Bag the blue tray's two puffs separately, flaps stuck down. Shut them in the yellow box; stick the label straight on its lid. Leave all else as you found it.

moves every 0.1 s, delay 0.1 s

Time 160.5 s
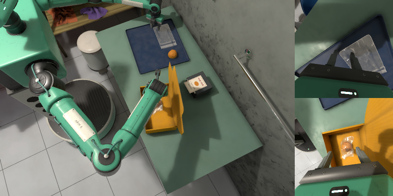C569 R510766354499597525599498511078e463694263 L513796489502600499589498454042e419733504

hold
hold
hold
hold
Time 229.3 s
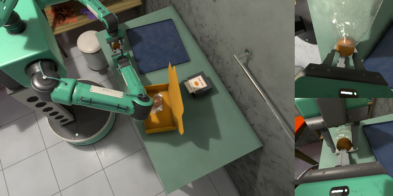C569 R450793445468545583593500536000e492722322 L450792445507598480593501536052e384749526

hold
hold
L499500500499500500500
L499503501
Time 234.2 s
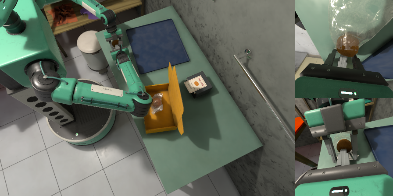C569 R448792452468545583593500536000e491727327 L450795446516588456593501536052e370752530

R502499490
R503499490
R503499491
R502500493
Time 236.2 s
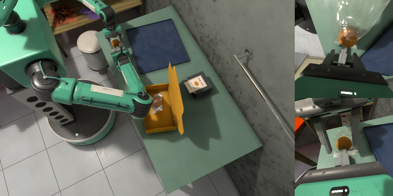C569 R449794450468545583593500536000e491726326 L450786446515591460593501536059e374748531

L494485514509500503483
L493493518510500504500
L492498521511500505484
L492501523512500505500
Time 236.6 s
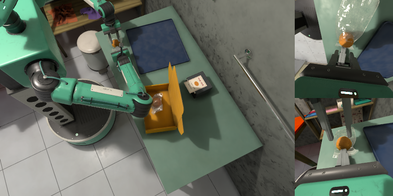C569 R449794450468545583593500536000e491726326 L447781453510596473593501536026e377742533

L491501524512500505487
L491501523512500505500
L492502521512500504495
L494505515510500503500
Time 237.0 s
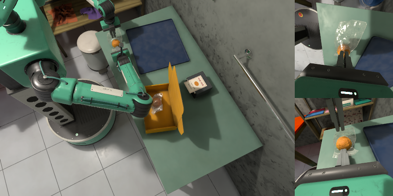C569 R449794450468545583593500536000e491726326 L444782463503599490593501536000e378738535

L496508509507500503500
L498508503504500502500
L499507500503500501500
L499505499
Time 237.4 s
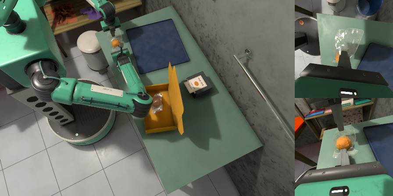C569 R449794450468545583593500536000e491726326 L443785466500600499593501536000e379737534

hold
hold
hold
L500501499
L500503499
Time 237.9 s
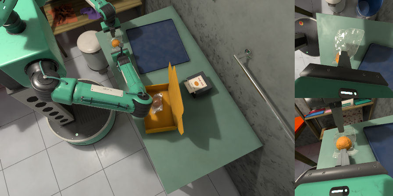C569 R449794450468545583593500536000e491726326 L443786466499600500593501536000e380738534

L499505499
L499505498
L500503497
L501501497
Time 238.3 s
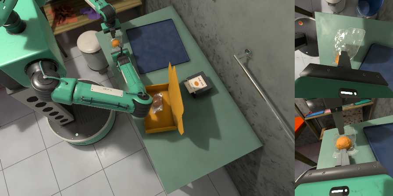C569 R449794450468545583593500536000e491726326 L443788465499600500593501536000e380739533

L501499497
L500498497
hold
hold
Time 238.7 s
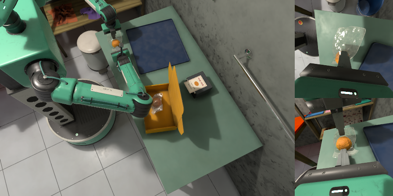C569 R449794450468545583593500536000e491726326 L443788464499600500593501536000e381739533

hold
L500499498
L501498497
L501497496
L501497495
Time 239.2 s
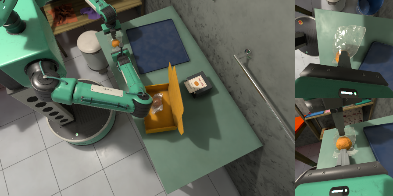C569 R449794450468545583593500536000e491726326 L444788463499600500593501536000e382739532

L501497495
L501497495
L501498496
L500499496
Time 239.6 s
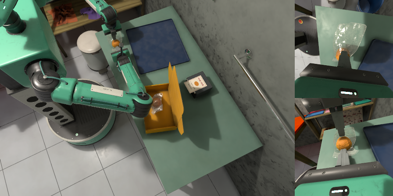C569 R449794450468545583593500536000e491726326 L444787462499600500593501536000e383740532

L500499498
hold
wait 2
L498497502
L497496504
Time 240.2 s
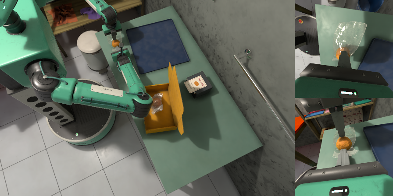C569 R449794450468545583593500536000e491726326 L445787461499600500593501536000e384740531

L496498508
L496501510
L496505507
L498507503
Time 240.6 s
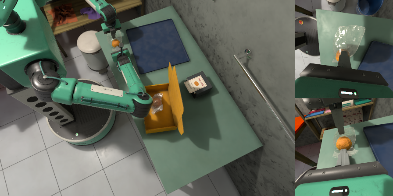C569 R449794450468545583593500536000e491726326 L443786464499600500593501536000e381739533

L500508499
L501508497
L501504496
L501500496
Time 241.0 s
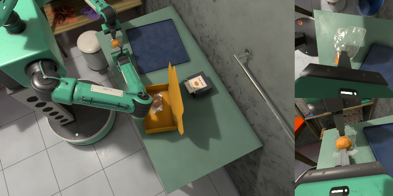C569 R449794450468545583593500536000e491726326 L443790465499600500593501536000e380740533

L501498496
L500498496
hold
hold
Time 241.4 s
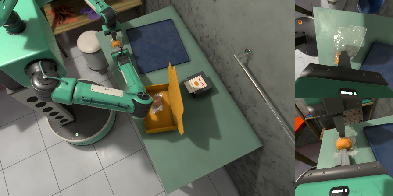C569 R449794450468545583593500536000e491726326 L444790463499600500593501536000e381741532

hold
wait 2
L500499499
L500499498
L501498497
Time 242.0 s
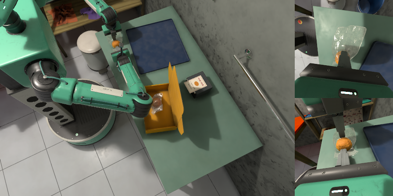C569 R449794450468545583593500536000e491726326 L444790463499600500593501536000e382741532

L501497496
L501497495
L501498495
L500498496
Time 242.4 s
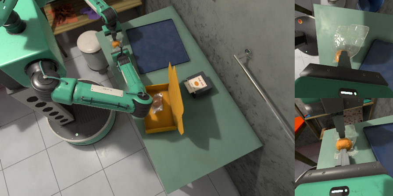C569 R449794450468545583593500536000e491726326 L444789461499600500593501536000e383741531

L500498498
hold
hold
hold
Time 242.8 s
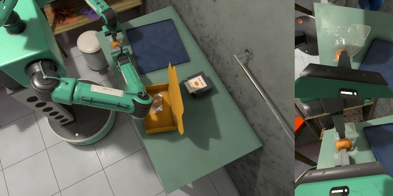C569 R449794450468545583593500536000e491726326 L445789461499600500593501536000e384741531

hold
L500499498
L500499497
L501498496
L501498495
L501498494
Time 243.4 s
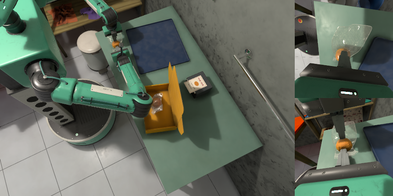C569 R449794450468545583593500536000e491726326 L445788460499600500593501536000e385741530

L501499494
L501499495
L501499497
L500499498
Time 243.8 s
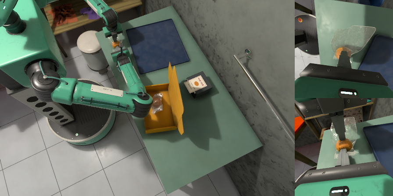C569 R449794450468545583593500536000e491726326 L446788458499600500593501536000e386741529

hold
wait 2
L499496499
L500493498499500500510
L501490496498500499508
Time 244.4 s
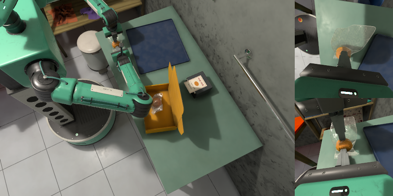C569 R449794450468545583593500536000e491726326 L446787458499600500593501536000e387741529

L501489494497500498536
L502489490492500496500
L503492485486500495540
L503494485486500495531
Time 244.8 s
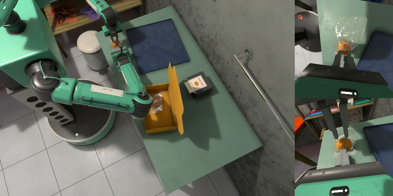C569 R449794450468545583593500536000e491726326 L447783455502600494593500536029e386741529

L503495488489500495500
L501497493493500497500
L500499497
hold
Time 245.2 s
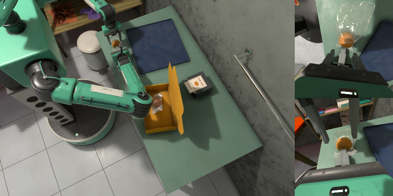C569 R449794450468545583593500536000e491726326 L448781450508597477593500536060e382743530

hold
L501502498502500501491
L502505497504500501483
L503506496505500502500
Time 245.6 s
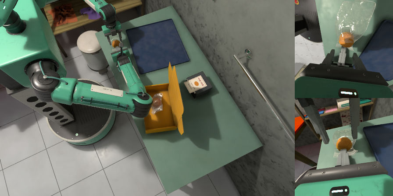C569 R449794450468545583593500536000e491726326 L448782450508597478593501536057e382743530

L503506496504500502500
L502503497503500501500
L500502499
L499504500
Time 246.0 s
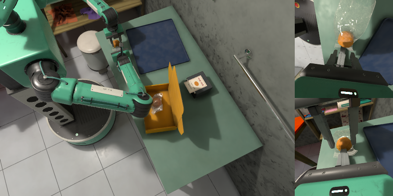C569 R449794450468545583593500536000e491726326 L450784448506598483593501536043e387744527

L498508501e500499500
L498512501501500500500
L499515501502500500500
L499517500502500501500
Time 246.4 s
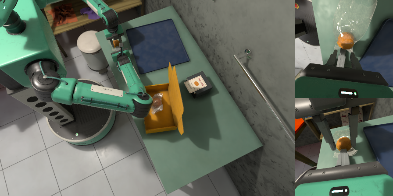C569 R449794450468545583593500536000e491726326 L450787449505599484593501536043e386744527

L499516501
L499512502501500500500
L498509502
L498507501
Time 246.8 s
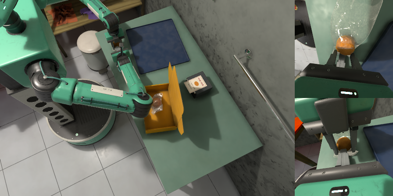C569 R449794450468545583593500536000e491726326 L449794449504599486593501536043e385746526

L499505501
hold
L499502500
hold
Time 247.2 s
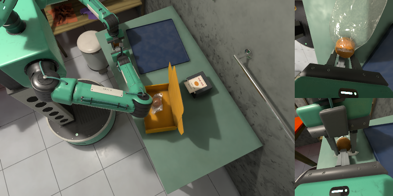C569 R449794450468545583593500536000e491726326 L449796450505599486593501536043e385747526

hold
R499500499
R500498497
R501495495
R502492494
R502492495
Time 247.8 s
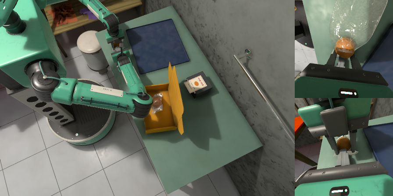C569 R449793449468545583593500536000e492724325 L449796450505599486593501536043e385747526

R500495497
R499497499
hold
hold
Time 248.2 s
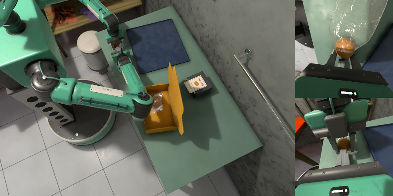C569 R450791448468545583593500536000e492722324 L449796450505599486593501536043e385747526

L499499500
hold
hold
hold
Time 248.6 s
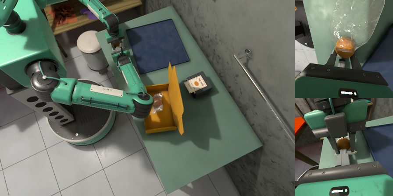C569 R450791448468545583593500536000e492722324 L449796450504599486593501536043e385747526

L499500499500500500523
hold
hold
hold
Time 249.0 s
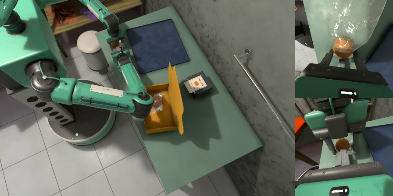C569 R450791448468545583593500536000e492722324 L449796450504599486593501536066e385747526

L500499500
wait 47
R498498501500499499500 L499498499499500499500
R498497502 L498495498498500499493
L498493497496500499500
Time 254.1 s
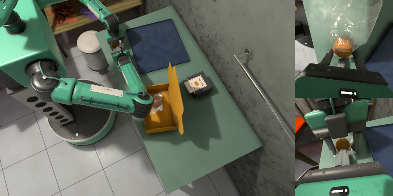C569 R450791448467545583593500537000e492721325 L449796450505599486593501536066e385747527

R498499500 L499493495495499498485
L500494494493499497500
L501496494493500497481
L500498495493500497500
